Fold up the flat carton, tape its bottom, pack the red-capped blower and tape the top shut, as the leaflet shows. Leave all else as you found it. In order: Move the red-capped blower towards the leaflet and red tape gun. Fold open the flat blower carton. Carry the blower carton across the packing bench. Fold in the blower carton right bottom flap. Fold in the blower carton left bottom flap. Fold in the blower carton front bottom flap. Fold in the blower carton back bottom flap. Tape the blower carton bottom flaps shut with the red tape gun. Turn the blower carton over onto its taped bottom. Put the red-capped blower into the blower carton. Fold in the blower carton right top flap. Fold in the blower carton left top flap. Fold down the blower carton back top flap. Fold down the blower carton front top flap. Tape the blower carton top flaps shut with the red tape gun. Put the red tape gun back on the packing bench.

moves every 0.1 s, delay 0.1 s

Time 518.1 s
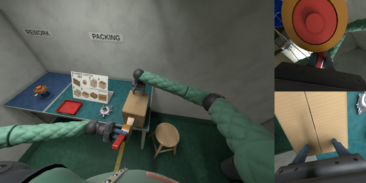C546 R504666397500600500403500526078e613615332 L485649300597500474516423561022e321604276 E505546

L502522499506500499500e509530480
L503522499506500499500e510530478
L502522500506499499500e512530478
L504513508e512527485
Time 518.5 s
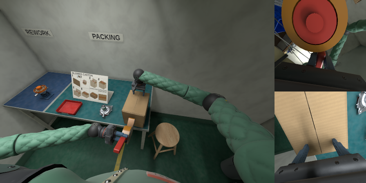C546 R504665397500600500403500526078e613615332 L485659300597500474515418555022e324615267 E505546

L506502515e512522493
L506482514498500500500e507512496
L504466509496500501500e502505493
L503453508494500501500e500503492
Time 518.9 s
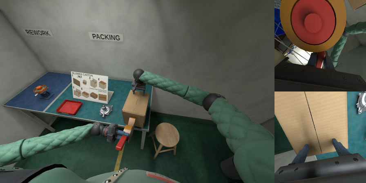C546 R504666397500600500403500526079e613615332 L486660304597500474515418555022e327623262 E505546

L503448508491500502500e501504493
L503453507488499503500e501503497
L503460506486499503500e499496507
L505465512484500503500
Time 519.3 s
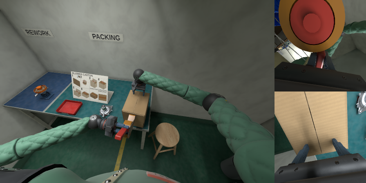C546 R504665397500600500403500526079e613615332 L487642308597501474518427566022e326623259 E505546

L507463521483500504500
L509467528484500504500
L509471532483500504500e508497534
L509479533483500504500e510499534
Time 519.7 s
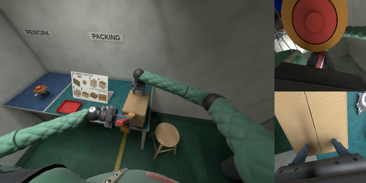C546 R504665397500600500403500526079e613615332 L489628316597500475522446582022e327619269 E505546

L509484534482500504500e512500533
L509488532483499504500e513502529
L509490529484499504500e512500527
L506494517489500503500e508501518
